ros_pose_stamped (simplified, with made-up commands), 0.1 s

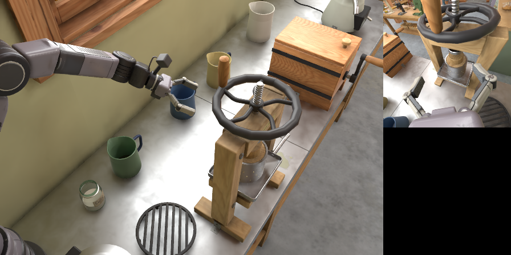R 553 -217 379, 42 -80 -44, -85 -52 13, 92. Camera 46 -582 1005, 52 39 -76, 59 -81 -2
pose: {position: {x: 0.5525, y: -0.2166, z: 0.3790}, orientation: {x: 0.756, y: -0.386, z: 0.432, w: 0.306}}
gripper: {position: 0.0918}

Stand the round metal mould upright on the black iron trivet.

pose: {position: {x: 0.5569, y: -0.2292, z: 0.3310}, orientation: {x: 0.683, y: -0.415, z: 0.473, w: 0.370}}
